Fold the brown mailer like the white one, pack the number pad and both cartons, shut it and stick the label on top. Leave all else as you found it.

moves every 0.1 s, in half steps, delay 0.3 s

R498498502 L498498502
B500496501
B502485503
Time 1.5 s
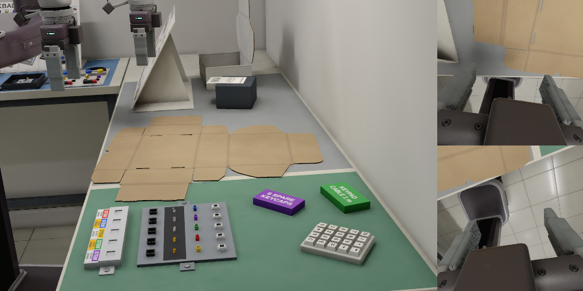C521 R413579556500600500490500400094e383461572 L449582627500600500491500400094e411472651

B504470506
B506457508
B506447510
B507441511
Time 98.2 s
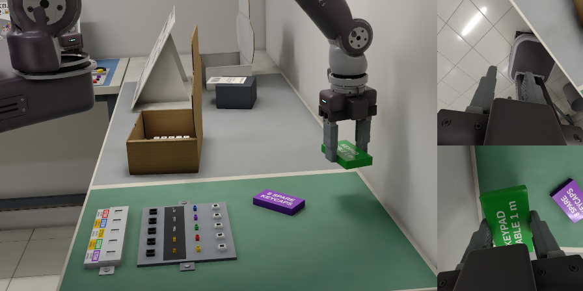C521 R557606505501600500404501471054e506503493 L404590598500600500567500426039e393466582

hold
R498498500
R476498500500492500500
R437496499500476500500
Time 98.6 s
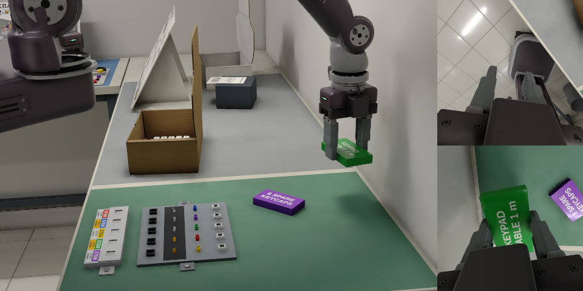C521 R557606505500600500404500471054e506503493 L404590598500600500567500426039e393466582

R403494498500466500500
R391492498500462500500
R391494498500462500500
R393494500500462502500
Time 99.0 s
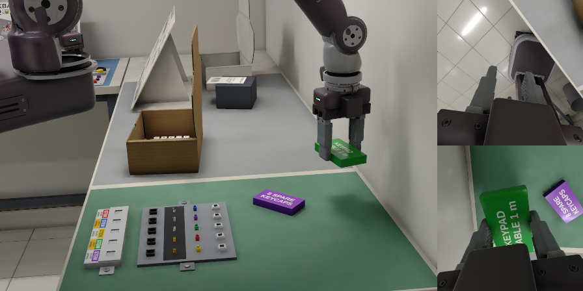C521 R552606505500600500407500464054e504499494 L404590598500600500567500426039e393466582

R393496500498462502500
R393496498498460502500
R393494498500462502500
R391494500500462502500
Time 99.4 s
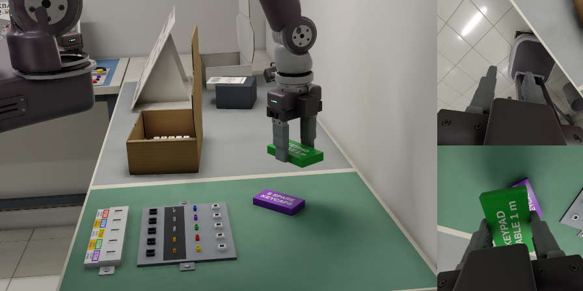C521 R530605504501600500420501440054e496488495 L404590598500600500567500426039e393466582

R389496502500462500500
R387496503500462502500
R387496505500464502500
R387496505498464502500
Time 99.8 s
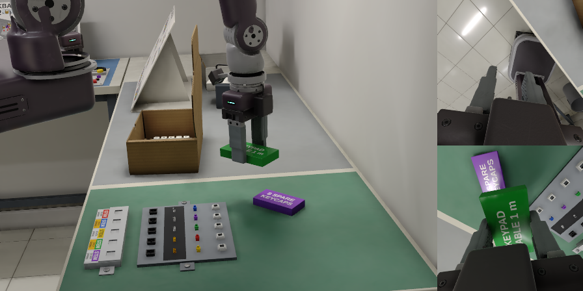C521 R508604504501600500439500421054e488481497 L404590598500600500567500426039e393466582

R391496514498464502500e456492547 Le500500498
R399494529500464502500e448494558 Le499500496
R413496553500468500500
R429496577500476502500
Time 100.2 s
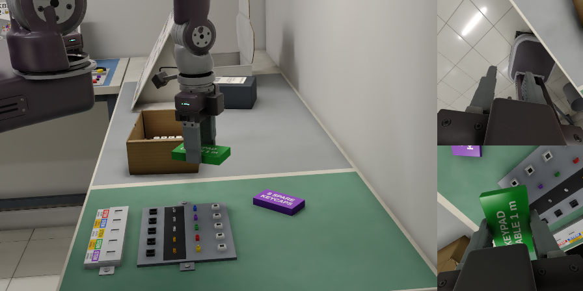C521 R485604505501600500462500408054e480477503 L404590598500600500567500426039e393466582

R447496595502480502500
R463498603502484502500
R478500608502486502500
R492500610500490502500
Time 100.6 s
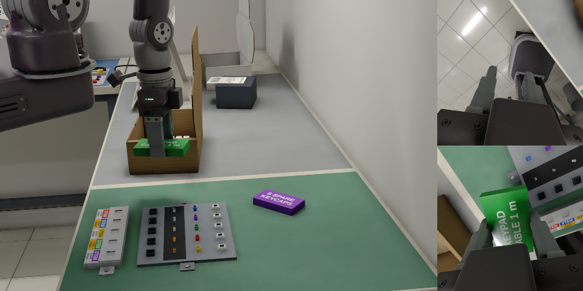C521 R467603516501600499483499401054e466476516 L404590598500600500567500426039e393466581

R503498615500492500500
R507498614502494500500
R508510606502494500500
R512528595502494502500
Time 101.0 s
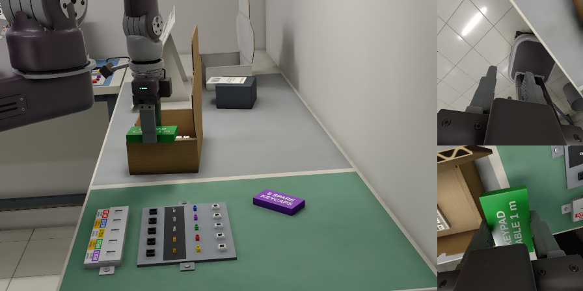C521 R462603537500600499493499400054e457478527 L404590598500600500567500426039e393466581

R512556567
R511584531502498500500
R505596507
R502586498
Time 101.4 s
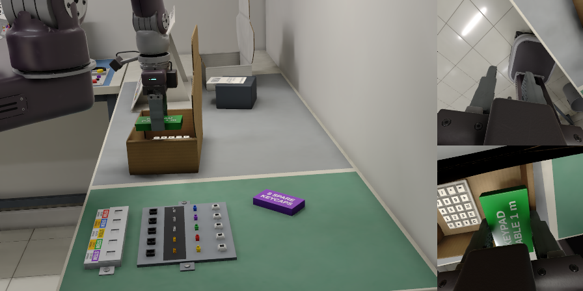C521 R464606559500600499498499400054e455485535 L404590599500600500567500426039e393466581

R499564496
R499538496
R500516498
R500504498
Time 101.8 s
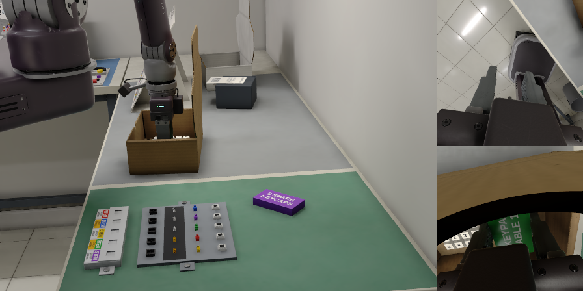C521 R466624564500600499499499400054e457501543 L404590599500600500567500426039e392466581

hold
hold
hold
R502498498500500500514
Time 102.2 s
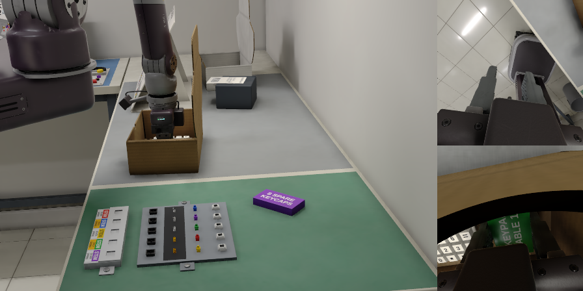C521 R466629564500600500499500400054e458506544 L404590599500600500567500426039e392466581

R502490498
R502452498
R499414496
R497394492
R495396482
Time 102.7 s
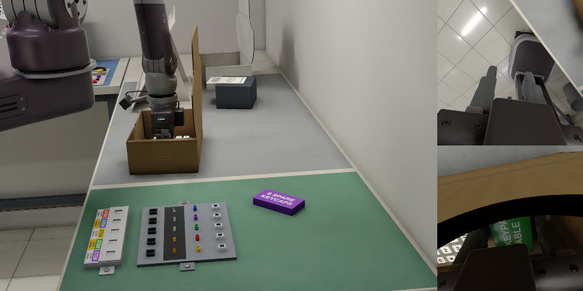C521 R466628563500600499499499400068e458505544 L404590599500600500567500426039e392466581

R489416453
R482440422500502500507
R483468399500504500500
R490490390498508500506
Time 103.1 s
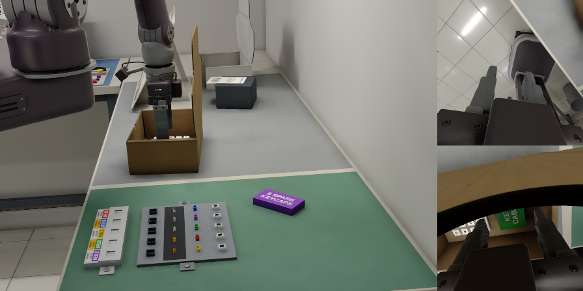C521 R465609562501600500499500400068e455488537 L404590598500600500567500426039e392466581

R495500387498508502500
R502502389498510502506
R514504389498514500500
R524504391498518500506e557500461 Le500500498
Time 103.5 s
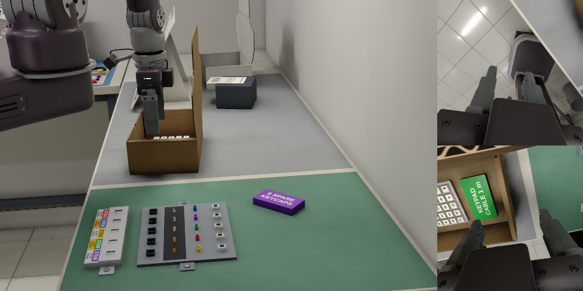C521 R463601544501600501496501400081e455477527 L404590598500600500567500426039e393466581

R539504397500522500500
R555504407500524500500
R575506430498526498500
R591506456498528498500
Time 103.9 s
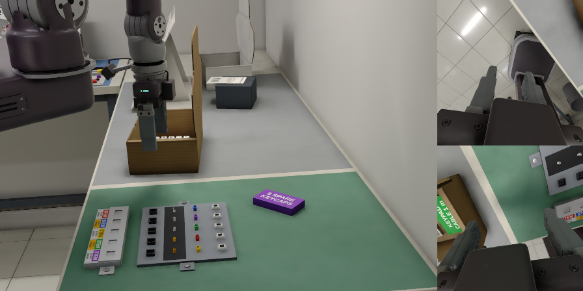C521 R465602522500600500486500401093e463476519 L404590598501600500567500426039e392466581

R603506483498528498500e559510465 Le500500498
R605506501500526498500e549514477
R607506510500526500500e538518482 Le500500500
R606506508500526500500
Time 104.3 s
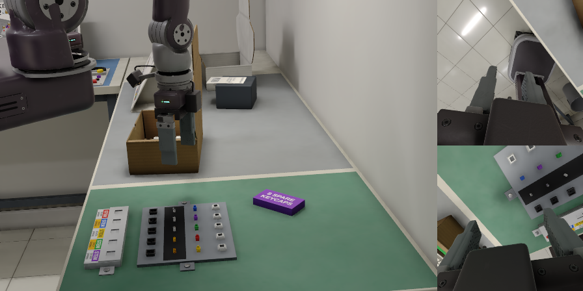C521 R480603508500600500469500405093e477477506 L404590598500600500567500426039e392466581

R610504506500524498500
R602504505500522498500
R563502505500516498500
R525500502
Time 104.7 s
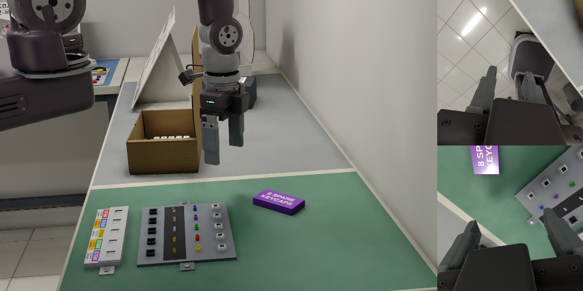C521 R502605509499600500451500413093e487480501 L404590598500600500567500426039e392466581

R502498500
hold
hold
hold
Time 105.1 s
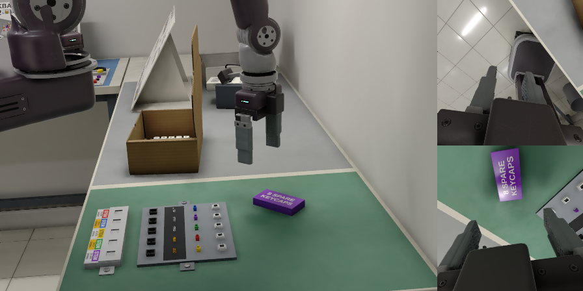C521 R516606510499600500442500419093e492484500 L404590598500600500567500426039e392466581

hold
R498500500
hold
R498498500
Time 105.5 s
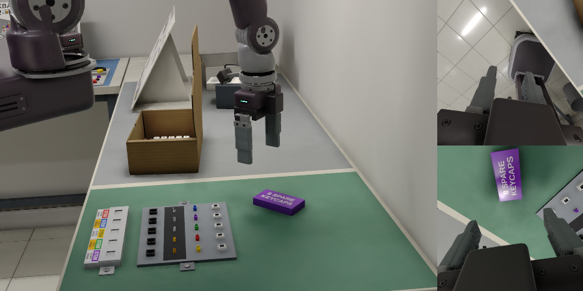C521 R516605510500600500442500419093e492484500 L404590598500600500567500426039e392466581

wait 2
R517528481500504500497
R535558464500506500500
R541576460500508500497
R535578464500508500500
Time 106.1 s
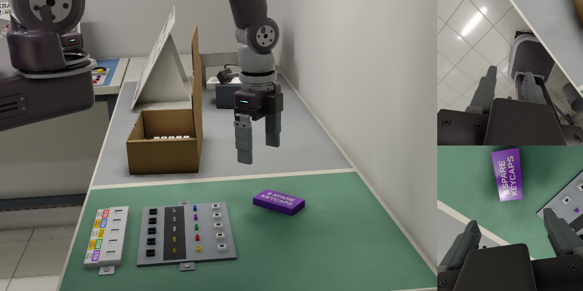C521 R516606510500600500442500419093e492484500 L404590598500600500567500426039e392466581

R521572479500504498497
R507560491
R498538498500500498497
R498520498
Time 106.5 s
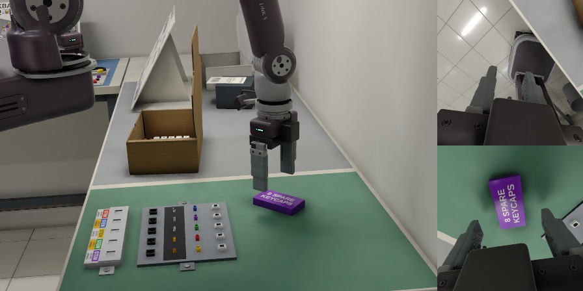C521 R524620503499600500438499422087e500497497 L404590598500600500567500426039e392466581

R498508500500500498497
hold
R498498500500500500497
hold
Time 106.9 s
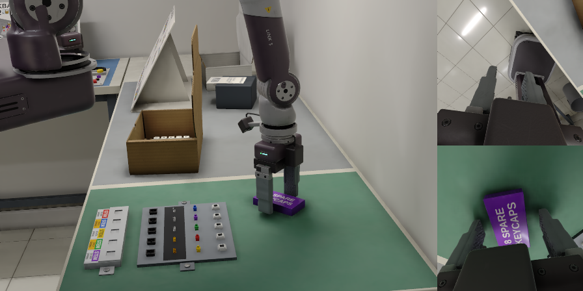C521 R525629502500600500438500422081e503506496 L404590598500600500567500426039e392466581

R500498498500500500497
hold
R498498500500500500497
R498498500
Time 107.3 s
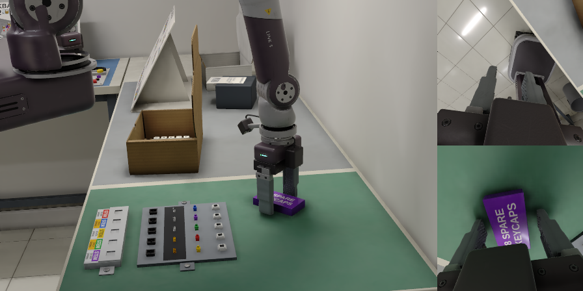C521 R525629502500600500438500422075e503506497 L404590598500600500567500426039e392466581

R498498500500500500497
hold
R498498498500500500497
hold
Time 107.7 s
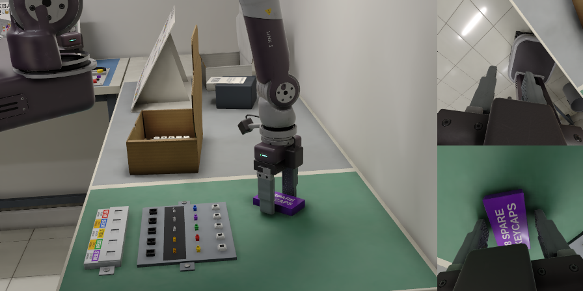C521 R525629502500600500438499422069e503506497 L404590598500600500567500426039e392466581

R500498498502500498497
R500498500
R498498500500500500497
hold
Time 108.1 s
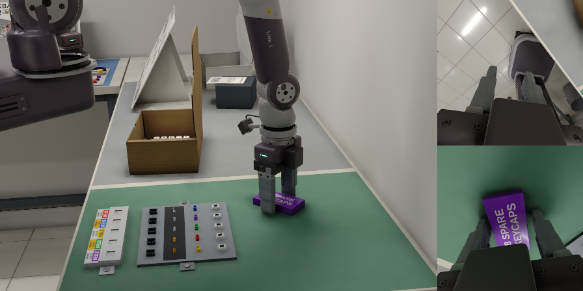C521 R525629502500600500438499422063e503506497 L404590598500600500567500426039e392466581

R498498500500500500497
hold
R498498498500500500497
hold
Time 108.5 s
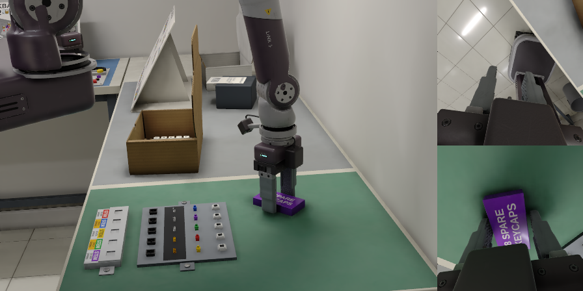C521 R525629502500600500438500422057e503506497 L404590598500600500567500426039e392466581

R498498498500500500497
hold
R498498500500500500497
hold
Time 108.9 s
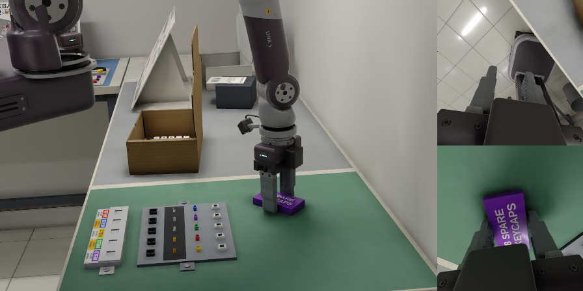C521 R525629502500600500438500422051e503506496 L404590598500600500567500426039e392466581

hold
hold
hold
R500492500
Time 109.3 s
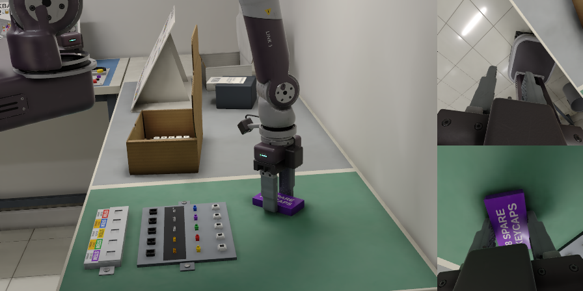C521 R525629502500600500438500422047e503506497 L404590598500600500567500426039e392466581

R500452500
R500410500
R498386498
R498390498
R498428500
R498470500
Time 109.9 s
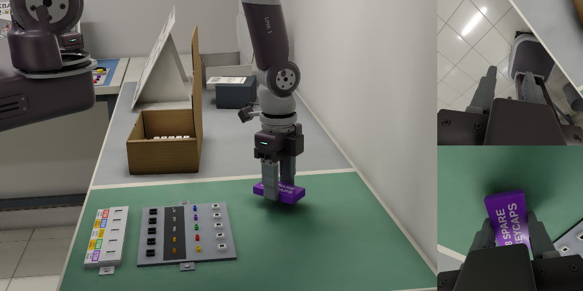C521 R525620502500600500438500422047e501498496 L404590598500600500567500426039e392466581

hold
hold
R452496503500490500500
R404494506500478500500
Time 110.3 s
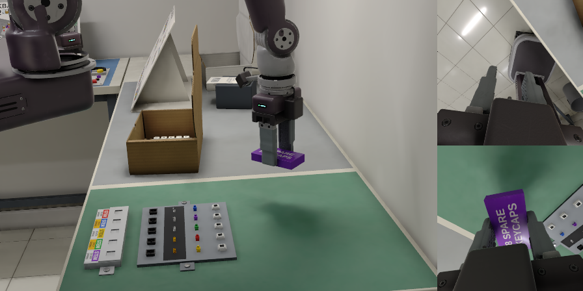C521 R524605502500600500438500422047e495486494 L404590598500600500567500426039e392466581

R380492506500472500500
R380492508500472500500
R380492508500470500500
R380494508500470502500
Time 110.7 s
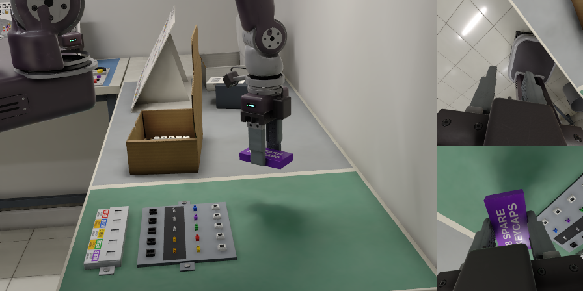C521 R516605503500600500443500418047e492483496 L404590598500600500567500426039e392466581

R380494510500470502500
R383494515500472500500
R392494536500474500500
R406494562500474502500
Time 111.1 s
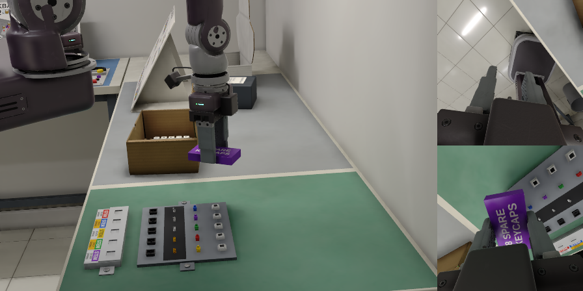C521 R491604505500600500462500408047e482478501 L404590598500600500567500426039e392466581

R428496587500476502500
R449498603500480502500
R468498610500484502500
R483498616502488502500
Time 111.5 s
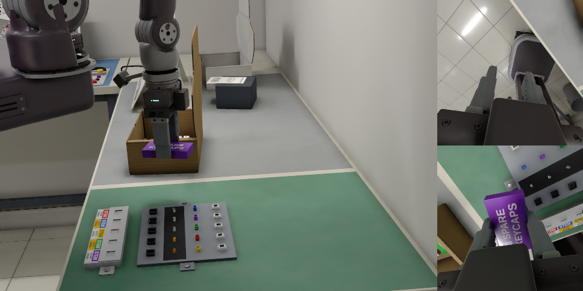C521 R470603512501600500480500402047e469476513 L404590598500600500567500426039e392466581

R498498620502490502500
R508498622502492500500
R510500620502492500500
R508508610502494500500
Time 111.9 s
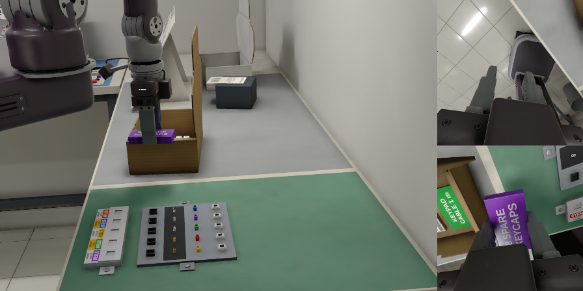C521 R462603534500600499492499400047e458477527 L404590598500600500567500426039e392466581

R511544577
R514582538502498500500
R510594511
R504582501
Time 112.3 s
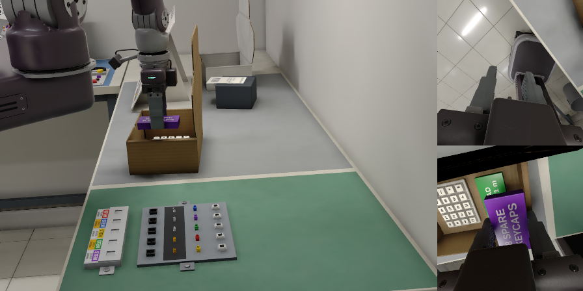C521 R464604558500600499497499400047e454482535 L404590598500600500567500426039e392466581

R499552496
R499526496
R500508498
hold
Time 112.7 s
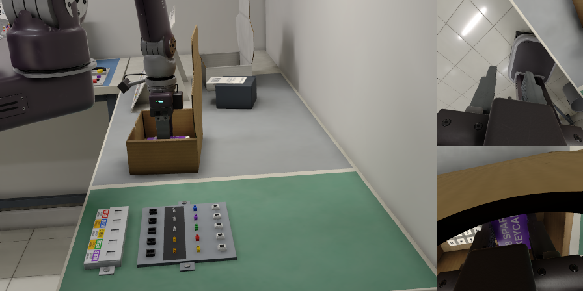C521 R466621564500600499498499400047e457498543 L404590599500600500567500426039e392466581

R500500498
hold
R500500498500500500514 L508500499
L543506502
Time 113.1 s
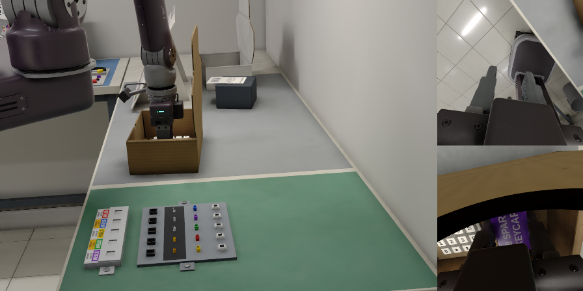C521 R466624564500600500498500400047e457501543 L404590598500600500567500426039e392466581

R501494496 L582514506
R502460498 L604518507
R501422496 L608518506
R497402490 L608518506
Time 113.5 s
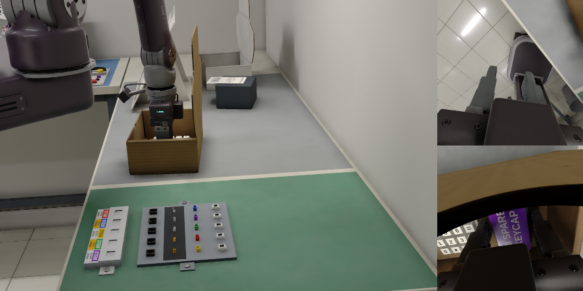C521 R465624563500600500498500400061e458501544 L409591599500600500567500426039e395467581

R493404479 L598516504
R490414459 L563510503500500498500
R485424442 L524502500
R481434426 L504498497
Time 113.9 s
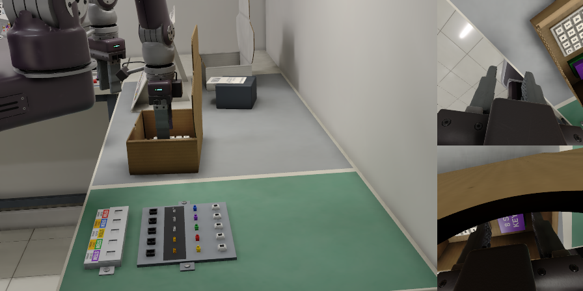C521 R466609562501600500498500400061e456490539 L432595601500600500567500426039e408474582

R479444424
R486466447
hold
hold
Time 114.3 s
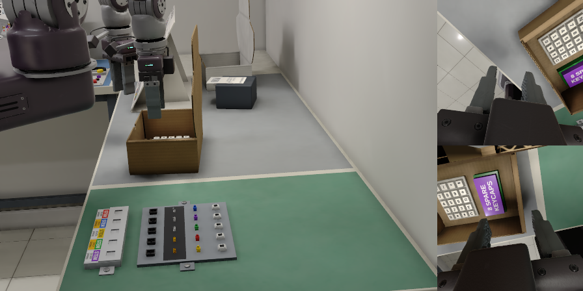C521 R462594550501600501498501400061e453474528 L437596602500600500567500426039e413477582

R500500500
hold
B499505494
B498514484
